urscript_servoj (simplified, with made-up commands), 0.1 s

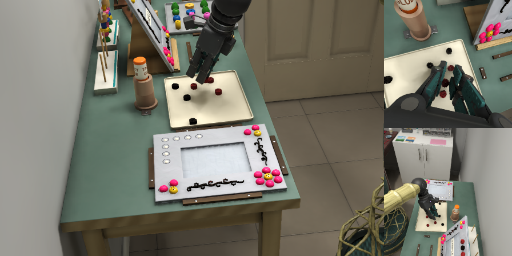R joints 125 36 67 124 88 78 -79, 653 -72 884, 41 -11 -91, -26 -97 0, 18. Torso joints 422. Camera 409 1018 1510, 20 -79 -58, -98 -20 -6
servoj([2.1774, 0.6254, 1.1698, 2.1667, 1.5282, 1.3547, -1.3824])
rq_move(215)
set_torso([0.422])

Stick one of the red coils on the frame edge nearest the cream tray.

servoj([2.1857, 0.5551, 1.2122, 2.1340, 1.5741, 1.3731, -1.3598])
rq_move(223)
